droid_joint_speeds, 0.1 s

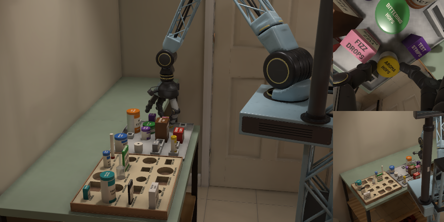R joints 25 36 17 124 -25 24 42, 581 -101 53, 0 0 -100, 86 -51 0, 45, tips 0 -36 175, 30 119 162, 0 32 178, -30 119 162. Torso joints 517. Camera -118 1474 717, 38 -86 -34, -91 -40 -1

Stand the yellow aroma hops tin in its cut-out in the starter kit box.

[0.15, -0.30, 0.20, 0.01, 0.19, 0.29, -0.16, 0.80, 0.000, 0.010, -0.002, 0.000, -0.024, 0.021, 0.000, 0.000, 0.000, 0.000, -0.025, 0.021, 0.001]
